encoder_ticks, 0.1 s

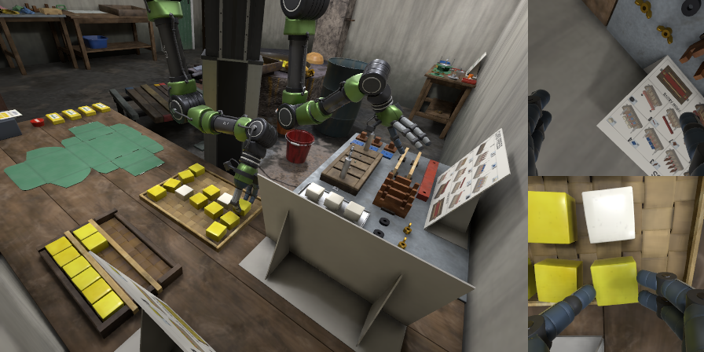R joints -47 9 93 -40 -94 -104, 436 63 55, 0 0 -100, -82 57 0, 41, tips 0 -29 145, 12 29 146, -12 29 146. L joints 36 1 134 -32 -110 -43, 416 548 287, 61 56 -56, -77 25 -59, 126, tips 0 75 145, 12 -74 147, -12 -74 147. Torso joints 650. Base. Camera 1061 21 622, -80 12 -58, 7 99 11
1509,2147,3105,1599,983,870,41,0,-29,145,12,29,146,-12,29,146,2458,2059,3577,1687,794,1564,126,0,75,145,12,-74,147,-12,-74,147,650,0,0,2048

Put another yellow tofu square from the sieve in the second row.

1553,2140,3178,1603,957,797,26,0,-23,144,12,24,145,-12,24,145,2457,2059,3577,1687,794,1564,126,0,75,145,12,-74,147,-12,-74,147,650,0,0,2048
